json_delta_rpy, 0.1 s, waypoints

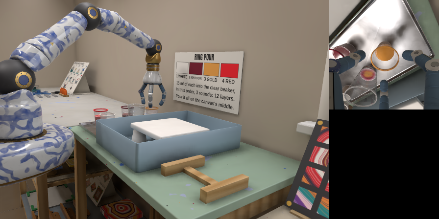R 615 135 102, -1 0 -100, 38 -92 -1, 78, tips 0 -47 146, 40 23 147, -41 23 146. Base. Camera 5 -863 290, 56 81 -18, 83 -56 4

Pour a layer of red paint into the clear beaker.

{"arm": {"position": {"x": -28.0, "y": 5.6, "z": 26.1}, "rotation": {"roll": 0.0, "pitch": 0.2, "yaw": 0.1}, "grip": 0.56, "thumb": {"thumb_x": 0.0, "thumb_y": -0.1, "thumb_z": 0.0}, "index": {"index_x": 0.3, "index_y": 0.5, "index_z": -0.1}, "middle": {"middle_x": -0.1, "middle_y": 0.3, "middle_z": -0.1}}, "base": {"forward": 0.2, "left": 0.0, "turn_left": 0.0}}
